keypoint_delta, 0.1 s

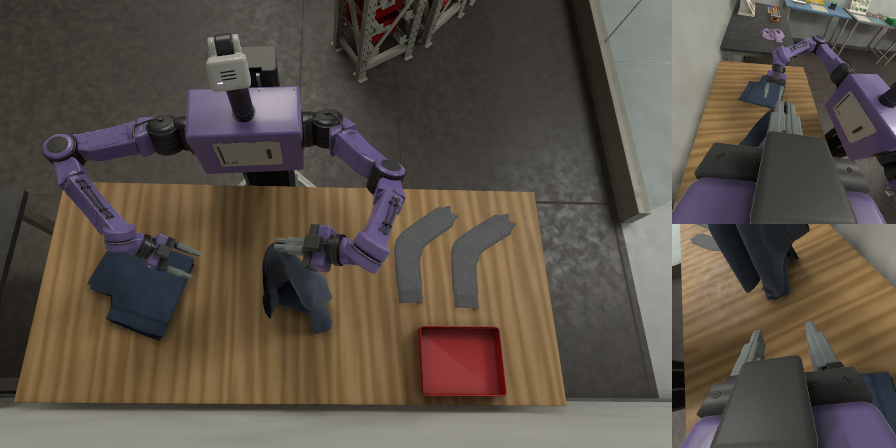R -382 1279 312, 79 58 -21, -26 -1 -97, 60. L -89 967 282, -91 38 18, 20 0 98, 3. Base. Camera 2274, 3 94 33, 100 -4 0

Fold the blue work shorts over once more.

R480487493482520510487521508 L470506512501503493503503502 B500500500
